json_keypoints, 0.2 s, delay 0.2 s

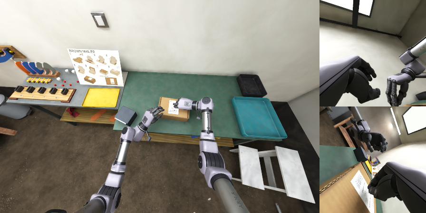R 617 -58 98, 40 46 -79, -19 89 42, 0, tips 14 46 123, 21 53 126, 5 49 125, -12 44 54, -28 41 49. L 520 37 167, 69 -69 -23, -31 1 -95, 28, tips 15 -25 124, 22 -69 125, 5 -68 125, -11 -40 66, -27 -38 59. Base. Head 8 62. Camera 224 9 803, 47 7 -88, 14 -99 0
{"right": {"points": [569.3, -113.2, 193.1, 619.0, -66.4, 93.9, 615.1, -48.7, 102.3], "thumb": [14.5, 46.0, 122.6], "index": [20.9, 52.8, 126.1], "middle": [5.0, 49.2, 124.6], "ring": [-11.9, 43.6, 54.1], "little": [-28.0, 41.2, 49.4]}, "left": {"points": [437.7, 119.8, 194.7, 512.9, 37.5, 144.2, 527.9, 37.2, 190.2], "thumb": [14.9, -25.0, 124.3], "index": [22.4, -68.7, 125.5], "middle": [5.0, -68.1, 125.1], "ring": [-11.3, -39.8, 65.8], "little": [-27.0, -37.6, 59.1]}, "base": [0.0, 0.0, 0.000], "head": [0.140, 1.082]}

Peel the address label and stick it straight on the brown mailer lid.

{"right": {"points": [535.6, -112.4, 176.6, 585.1, -65.6, 77.3, 581.2, -47.9, 85.8], "thumb": [14.3, 44.6, 122.5], "index": [20.9, 50.5, 125.0], "middle": [5.0, 50.7, 125.2], "ring": [-11.9, 41.4, 59.0], "little": [-27.0, 39.4, 53.4]}, "left": {"points": [437.0, 119.8, 194.4, 512.3, 37.5, 143.9, 527.3, 37.2, 190.0], "thumb": [14.9, -24.8, 124.5], "index": [22.5, -68.8, 125.5], "middle": [5.0, -67.5, 125.1], "ring": [-11.5, -40.0, 65.3], "little": [-27.4, -37.7, 58.5]}, "base": [0.0, -0.1, 0.000]}
